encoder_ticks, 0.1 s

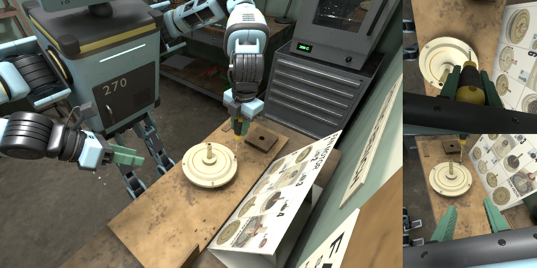R joints 138 71 -119 123 -61 38 -51, 447 -202 288, 34 70 -63, 93 -15 34, 46. L joints 134 16 -127 81 -56 70 134, 536 113 221, 0 0 -100, 100 -9 0, 31. Torso joints 484. Base. Camera 807 -335 694, -50 51 -69, 73 69 -2
3618,2857,690,3444,1357,2476,1462,46,3577,2232,607,2968,1409,2849,3574,31,484,0,0,2048

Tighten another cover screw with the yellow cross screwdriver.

3619,2857,690,3444,1357,2476,1462,46,3576,2232,607,2968,1409,2850,3574,0,484,0,0,2048
